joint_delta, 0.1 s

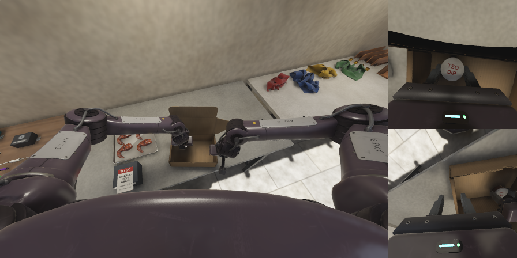R joints 75 41 -110 118 -62 -40 -15, 383 -127 914, 29 1 -96, 7 100 3, 41. L joints 67 20 -108 83 -53 -32 150, 474 64 828, 26 1 -96, 3 -100 0, 53. Torso joints 857. Base. Head 0 57. Camera 124 0 1554, 54 0 -84, 0 -100 0

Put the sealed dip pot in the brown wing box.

R506538545511453565616502 L498498499495502503498497 B500500500 E499500
